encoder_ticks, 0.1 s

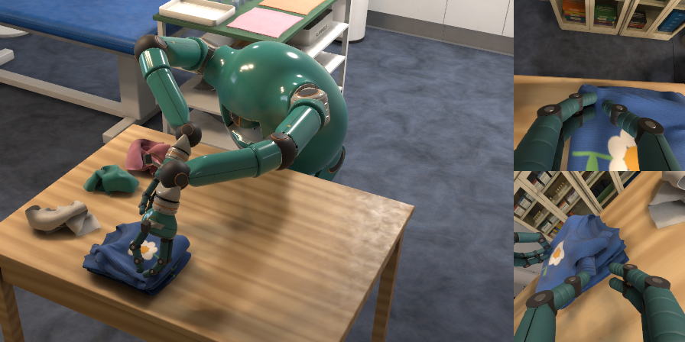R joints 153 21 -115 85 -122 50 53, 652 162 852, 79 24 -57, -12 -85 -52, 25, tips 0 -21 146, 12 21 147, -12 21 147. L joints 122 58 -75 47 -99 69 -55, 804 333 851, 49 7 -87, 28 -96 8, 6, tips 0 12 146, 12 -11 146, -12 -11 147. Torso joints 276. Base. Camera 1564 1399 1978, -61 -57 -55, -70 72 2
3790,2290,735,3018,659,2619,2654,25,0,-21,146,12,21,147,-12,21,147,3438,2710,1197,2578,922,2838,1423,6,0,12,146,12,-11,146,-12,-11,147,276,0,0,2048

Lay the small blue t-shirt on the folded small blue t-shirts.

3790,2287,725,3028,626,2623,2587,23,0,-21,145,12,20,147,-12,20,147,3436,2708,1197,2576,923,2835,1422,7,0,13,146,12,-11,147,-12,-13,148,276,0,0,2048
